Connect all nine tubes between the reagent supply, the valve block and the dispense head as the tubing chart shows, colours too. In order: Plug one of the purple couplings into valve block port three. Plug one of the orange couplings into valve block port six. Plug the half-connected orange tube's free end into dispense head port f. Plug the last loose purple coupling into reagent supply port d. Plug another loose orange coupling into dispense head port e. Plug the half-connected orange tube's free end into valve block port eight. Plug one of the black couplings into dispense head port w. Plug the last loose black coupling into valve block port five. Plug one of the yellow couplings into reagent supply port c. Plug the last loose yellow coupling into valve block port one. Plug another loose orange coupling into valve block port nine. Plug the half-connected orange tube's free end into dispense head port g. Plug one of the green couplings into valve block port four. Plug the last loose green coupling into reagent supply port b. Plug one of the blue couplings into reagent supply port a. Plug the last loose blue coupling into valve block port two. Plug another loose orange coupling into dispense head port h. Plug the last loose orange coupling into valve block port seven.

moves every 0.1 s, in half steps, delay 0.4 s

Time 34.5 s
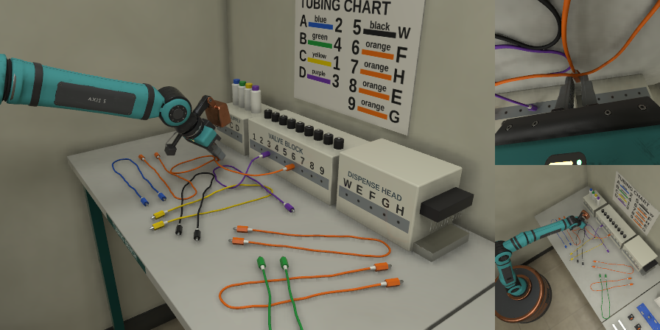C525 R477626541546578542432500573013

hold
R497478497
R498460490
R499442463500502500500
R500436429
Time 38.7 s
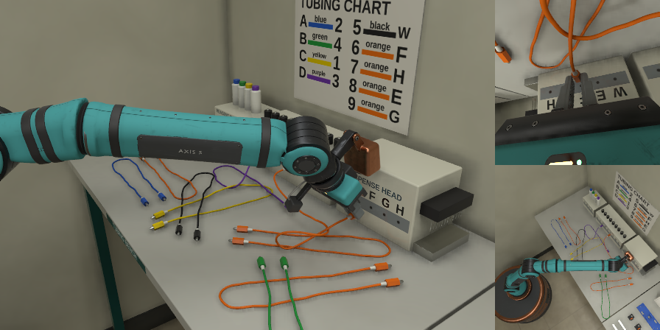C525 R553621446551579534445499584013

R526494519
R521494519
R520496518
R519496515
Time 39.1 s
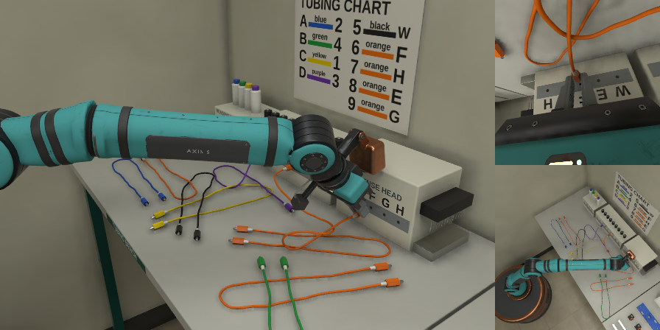C525 R556621448551579533445500584013

R517498511
R510498507
R502498501
R495498497
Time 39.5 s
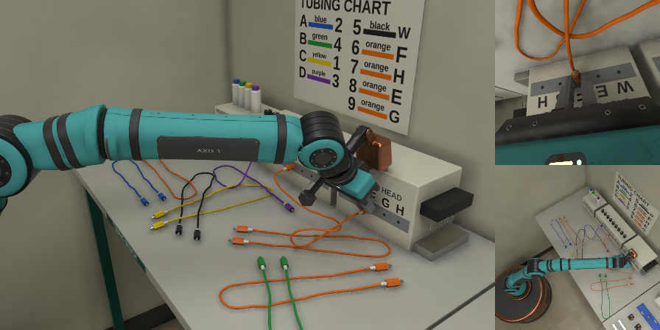C525 R560621451550580533445500584013

R495498497501502496500
hold
hold
hold
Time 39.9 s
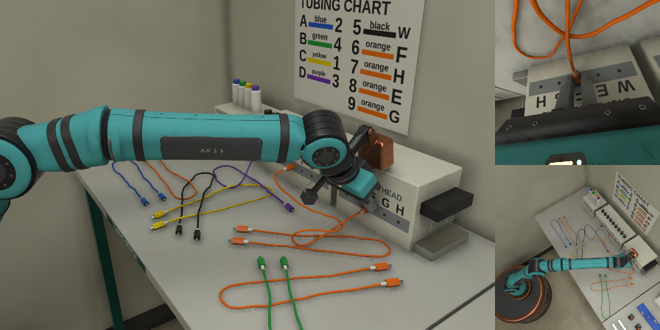C525 R561621451550580533445500584013

R496498500500500500514
hold
hold
R496494500
R491486496
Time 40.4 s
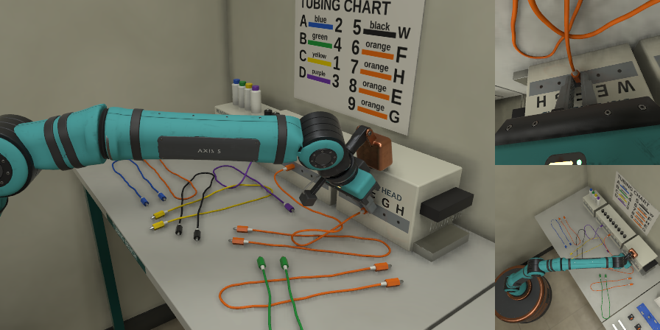C525 R561621451552579533446501584013

R480474490
R464456479500502500500
R443434470500508500500
R430432479500522500500
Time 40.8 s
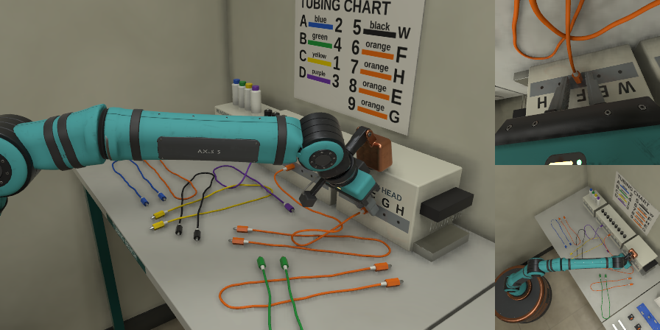C525 R561621451552579533446501584027

R430444499499544502500
R436468523499562502500
R445486539499576502500
R450496547500582500500
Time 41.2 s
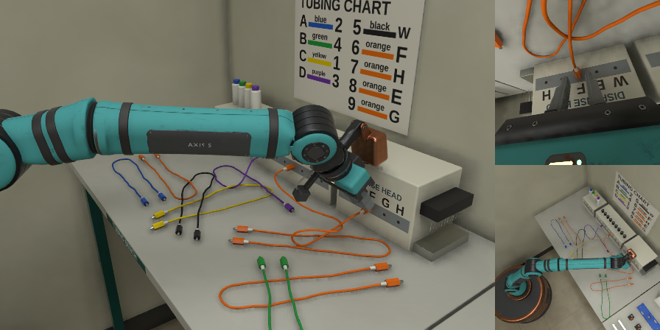C525 R556616448552579532447500585027

R452498549500584500500
R450498552498586500500
R447498553498590500500
R442498558498596500500
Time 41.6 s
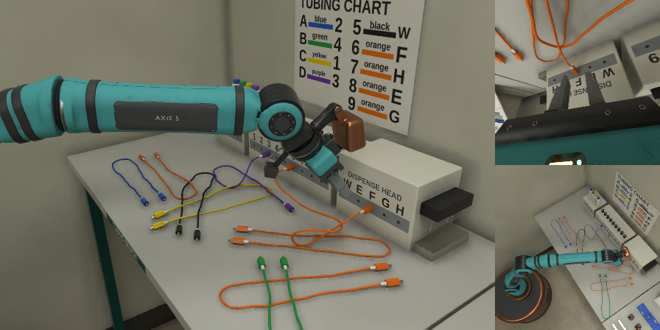C525 R546609450558580515475500597027

R439500564500604500500
R436504568501606502500
R435518567499600503500
R439544564498582501500
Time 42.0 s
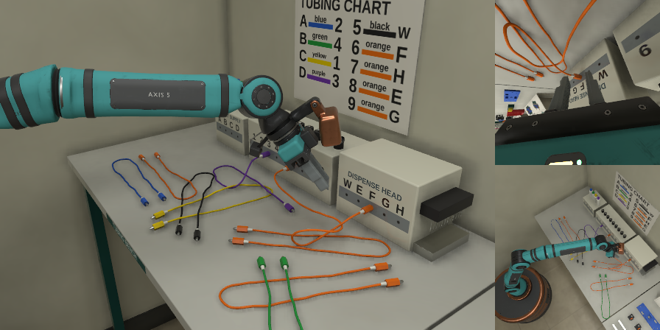C525 R537609458558580486523500597027

R447562557499558501500
R459564542499532502500
R471552527
hold
